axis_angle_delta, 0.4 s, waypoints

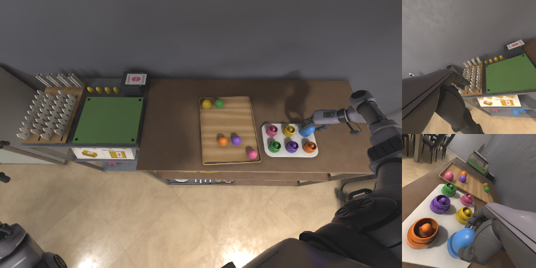R 245 -692 66, 0 0 -100, 70 71 0, 39, tips 15 19 124, 23 73 125, 5 74 125, -12 43 56, -28 40 50. L 593 426 365, 0 0 -100, -100 0 0, 96, tips 15 12 123, 26 -105 124, 5 -106 125, -16 -106 122, -40 -102 103. Camera 210 -28 850, 33 -19 -92, -49 -87 0

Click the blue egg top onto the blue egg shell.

right position: 0.1 0.1 0.8; rotation: 0.04 -0.96 -0.27 0.2; gripper: 2.5; thumb: 0.3 2.1 -0.5; index: -0.1 -1.0 -0.2; middle: 0.0 -1.0 -0.3; ring: 0.0 0.0 0.0; little: 0.0 -0.1 0.1
left position: 0.0 0.0 0.1
